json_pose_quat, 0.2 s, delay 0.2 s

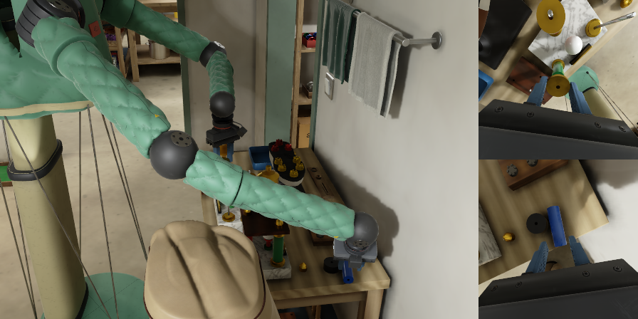R 909 -541 64, 6 42 -91, 99 -15 0, 42. L 559 -111 187, 0 0 -100, -82 -57 0, 43. Base. Camera 549 -1619 980, 4 88 -46, 100 -4 0
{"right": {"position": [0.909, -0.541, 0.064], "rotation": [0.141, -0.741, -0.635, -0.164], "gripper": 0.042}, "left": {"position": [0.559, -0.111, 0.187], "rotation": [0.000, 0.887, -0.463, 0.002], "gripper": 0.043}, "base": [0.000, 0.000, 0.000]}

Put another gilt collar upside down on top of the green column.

{"left": {"position": [0.558, -0.111, 0.180], "gripper": 0.033}}
